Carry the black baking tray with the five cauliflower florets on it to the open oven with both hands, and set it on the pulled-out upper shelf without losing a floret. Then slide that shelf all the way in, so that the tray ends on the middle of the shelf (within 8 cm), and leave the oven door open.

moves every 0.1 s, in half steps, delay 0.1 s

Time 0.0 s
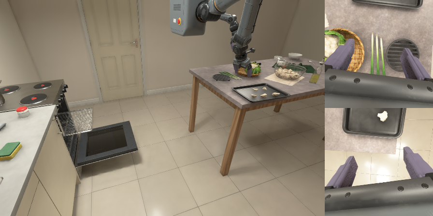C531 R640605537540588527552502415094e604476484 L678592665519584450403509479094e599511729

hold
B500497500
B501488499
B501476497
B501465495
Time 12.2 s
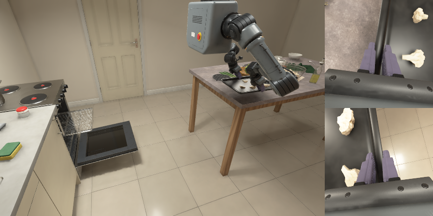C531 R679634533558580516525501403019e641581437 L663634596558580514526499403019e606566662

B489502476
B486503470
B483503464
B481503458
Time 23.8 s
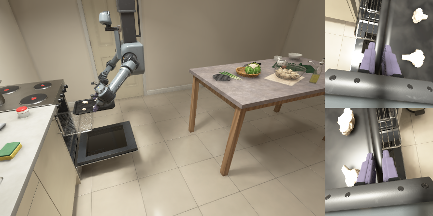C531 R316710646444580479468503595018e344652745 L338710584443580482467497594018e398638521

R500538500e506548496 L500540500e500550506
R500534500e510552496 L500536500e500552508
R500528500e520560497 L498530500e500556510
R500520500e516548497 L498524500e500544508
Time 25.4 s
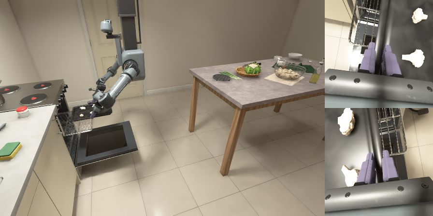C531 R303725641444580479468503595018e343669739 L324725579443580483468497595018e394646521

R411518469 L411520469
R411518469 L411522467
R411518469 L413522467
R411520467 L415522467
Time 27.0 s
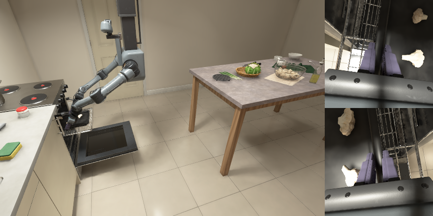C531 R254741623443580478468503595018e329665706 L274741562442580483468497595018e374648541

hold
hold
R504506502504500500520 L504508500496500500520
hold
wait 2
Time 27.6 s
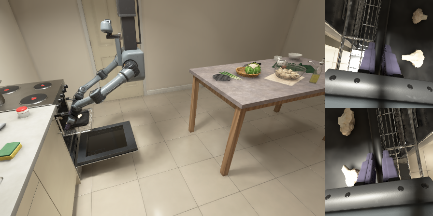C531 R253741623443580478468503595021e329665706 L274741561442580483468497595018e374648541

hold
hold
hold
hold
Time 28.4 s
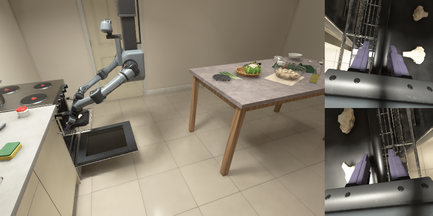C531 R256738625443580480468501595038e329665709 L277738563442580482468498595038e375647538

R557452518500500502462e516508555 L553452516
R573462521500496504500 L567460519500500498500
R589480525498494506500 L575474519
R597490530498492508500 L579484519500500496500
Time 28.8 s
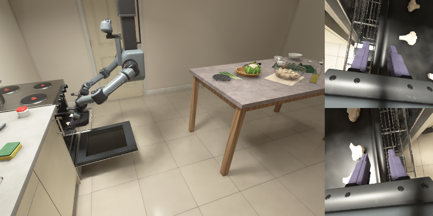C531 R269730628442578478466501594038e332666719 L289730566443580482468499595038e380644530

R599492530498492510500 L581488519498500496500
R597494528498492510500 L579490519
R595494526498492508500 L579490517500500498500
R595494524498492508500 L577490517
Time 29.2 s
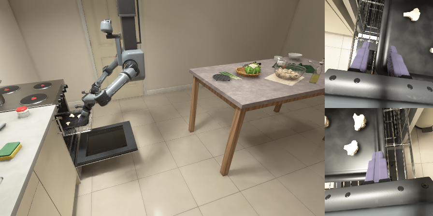C531 R291728635438573473460500592000e335663734 L307727570444581481468500595038e388643524

R593498524498492508500 L575490517498500498500e523500485
R581516523498492508500 L575490517498500496500
R563538520498494508500 L571488517
R532558511 L558492512
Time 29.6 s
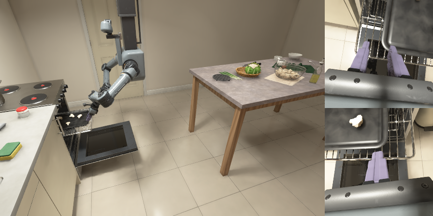C531 R310730640435569468455499589000e332656739 L324724574445582481468501595038e394644520

R506570502 L542496506
R494562498500500500500 L526498505
R492544500 L514498505
R496522500 L506498504
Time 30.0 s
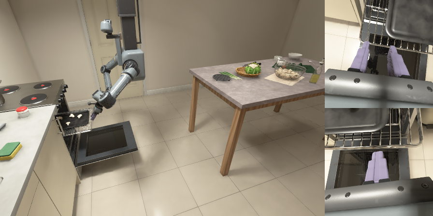C531 R312743641435568467454499589000e331659732 L333723576446582481468501595038e398645518

hold
R500500500
hold
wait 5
R486500497
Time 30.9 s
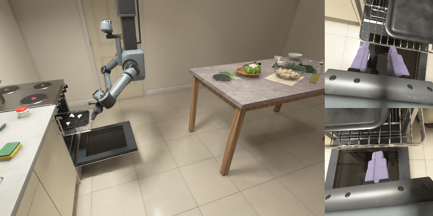C531 R312745641435568467454499589000e331660731 L333723576446582481468501595038e398646518

R472500493498500500500
R466498489
R462498487
R453500484498500502500
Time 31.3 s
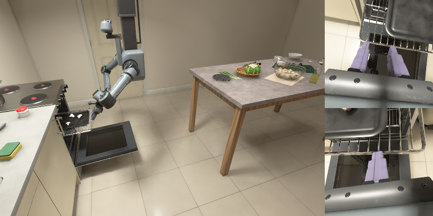C531 R306745639435568467454500589000e331660732 L333723576446582481468501595038e398646518

R441500480498498504500
R427500475498498504500 L498500498
R417500471498500506500
R413500469498502506500
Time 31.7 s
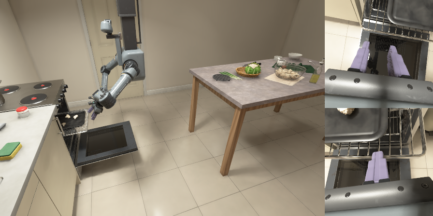C531 R292745634433566465453500589000e330660728 L333723576446582481468501595038e398646518

R415500469496500506500
R417500471496500506500
R419500471498500506500
R417500469498500506500
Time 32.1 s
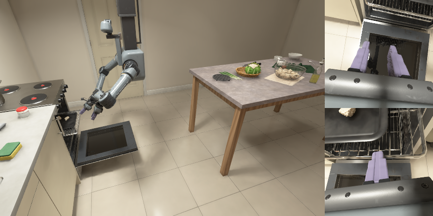C531 R273745628430562464454500589000e328661720 L333723576446582481468501595038e398646518

R417500469498500506500
R423500471498500504500
R433500473498500504500
R449500480498500504500
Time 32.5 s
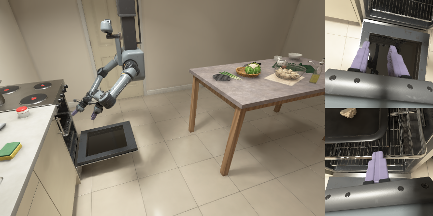C531 R257745622428559463454500589000e327661711 L333723576446582481468501595038e398646518

R465500485
R472498489
R476498491
R478498491
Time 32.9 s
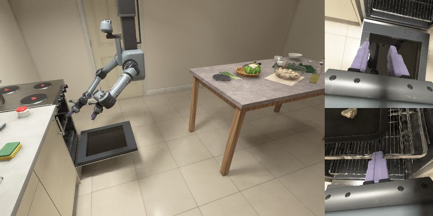C531 R247745619428558462454500589000e326662703 L333723576446582481468501595038e398646518

R480498493
R488498496
R490498496498500502500
hold
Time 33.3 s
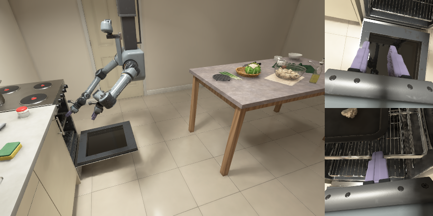C531 R245745618428558462454500589000e326661700 L334723576446582481468501595038e398646518

hold
R506498502
R526498509500500500540
R553498522502500498540
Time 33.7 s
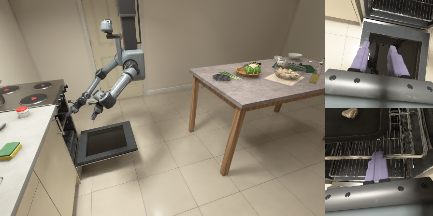C531 R246744618427557462454500589000e326662703 L333723576446582481468501595038e398646518

R575494533502500496540
R582488543504500492540
R580480547506500488540
R578474547507500486540
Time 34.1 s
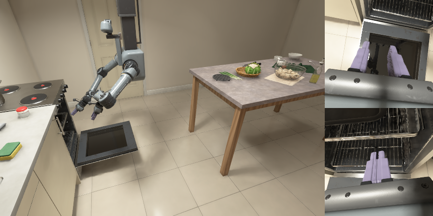C531 R260743625429561463454500589010e326660716 L333723576446582481468501595038e398646518

R578474547509500484535
R580474549509500482500
R578474549509500484500
R572476547509500486500
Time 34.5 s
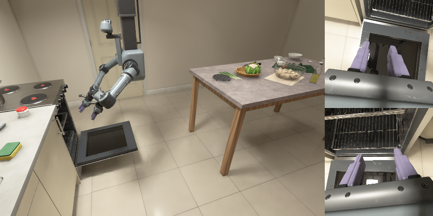C531 R280736637438571468454500589060e329655735 L333723576446582481468501595038e398646518

R567478541507500486500
R551484532504500488500
R531490521504500492500
R514494509
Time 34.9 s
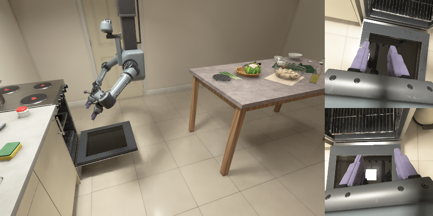C531 R293732645444578471454500589060e332653743 L333723576446582481468501595038e398646518

R504498502
hold
hold
hold
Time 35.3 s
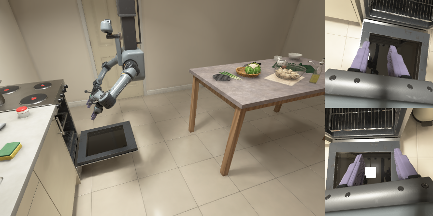C531 R294731646445578471454500589060e332652743 L333723576446582481468501595038e398646518

hold
hold
hold
hold
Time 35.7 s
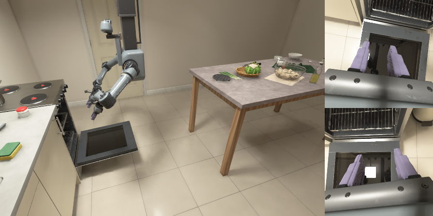C531 R294731646445579471454500589060e332653743 L333723576446582481468501595038e398646518

hold
hold
hold
hold
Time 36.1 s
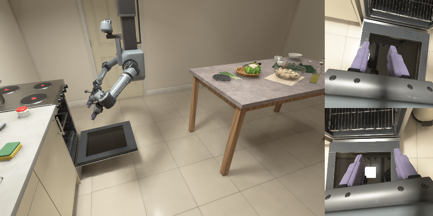C531 R294731646445579471454500589060e332653743 L333723576446582481468501595038e398646518

done
